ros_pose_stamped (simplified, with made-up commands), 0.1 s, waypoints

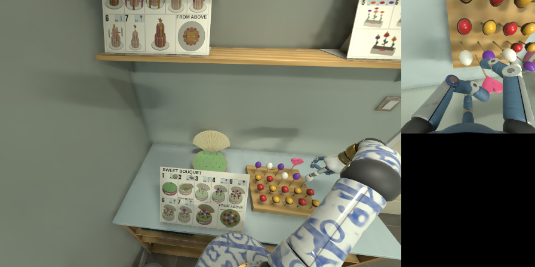R 536 -372 998, 20 23 -95, 41 86 29, 48, tips 0 28 102, 30 17 147, -30 17 146. Base. Camera 25 161 1628, 76 10 -64, 12 -99 0
pose: {position: {x: 0.5361, y: -0.3722, z: 0.9977}, orientation: {x: 0.222, y: 0.963, z: 0.136, w: 0.073}}
gripper: {position: 0.0482}
thumb: {thumb_x: 0.0000, thumb_y: 0.0283, thumb_z: 0.1022}
index: {index_x: 0.0296, index_y: 0.0168, index_z: 0.1466}
middle: {middle_x: -0.0296, middle_y: 0.0167, middle_z: 0.1464}
base: {forward: 0.0000, left: 0.0000, turn_left: 0.000}

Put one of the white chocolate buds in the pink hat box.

pose: {position: {x: 0.5367, y: -0.3772, z: 0.9727}, orientation: {x: 0.222, y: 0.963, z: 0.136, w: 0.073}}
gripper: {position: 0.0477}
thumb: {thumb_x: 0.0000, thumb_y: 0.0285, thumb_z: 0.1013}
index: {index_x: 0.0298, index_y: 0.0168, index_z: 0.1465}
middle: {middle_x: -0.0291, middle_y: 0.0170, middle_z: 0.1461}
base: {forward: 0.0000, left: 0.0003, turn_left: 0.000}
